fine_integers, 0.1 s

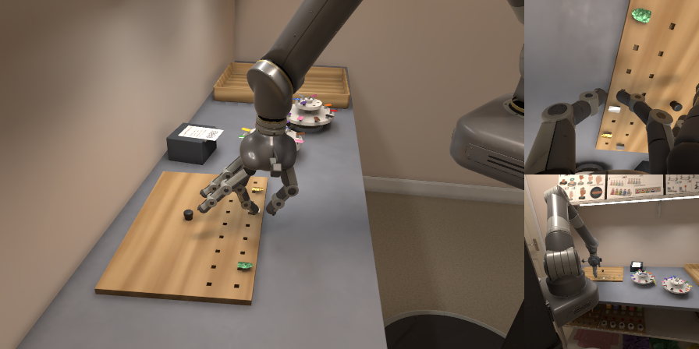R 420 379 82, 4 5 -100, 61 79 6, 15, tips 0 -20 176, 30 125 157, 0 18 178, -30 122 159. Base. Camera -113 880 580, 63 -59 -50, -67 -74 2
42045,37931,8178,9986,29552,929,1492,0,-2030,17588,3034,12456,15690,0,1793,17842,-3034,12240,15909,0,0,0

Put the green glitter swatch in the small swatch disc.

38720,43291,7497,11109,29090,1110,1494,0,-2076,17587,3034,12507,15636,0,1807,17839,-3034,12540,15617,0,2,2
